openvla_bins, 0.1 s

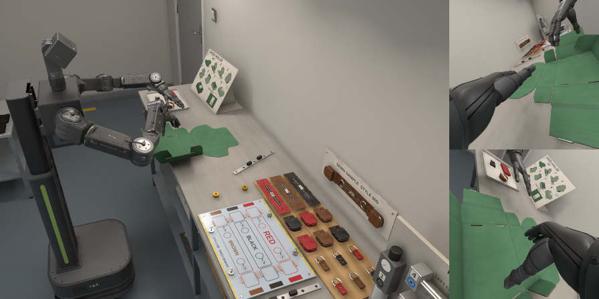R -285 -100 1963, 0 83 55, 43 -50 75, 81, tips 13 -11 103, 18 89 104, 3 89 105, -10 89 103, -24 88 86. L -310 -230 2217, 10 98 18, -83 -2 55, 36, tips 64 -71 71, 22 -118 85, 3 -121 93, -14 -115 88, -30 -98 78. Base. Camera 1947, 1 -83 -55

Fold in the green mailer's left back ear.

128 128 128 128 128 128 255 128 128 128 128 128 128 128 128 128 128 128 128 128 128 128 128 128 128 128 128 128 76 128 128 128 128 129 129 128 130 130 128 128 128 128 128 128 128 128 128
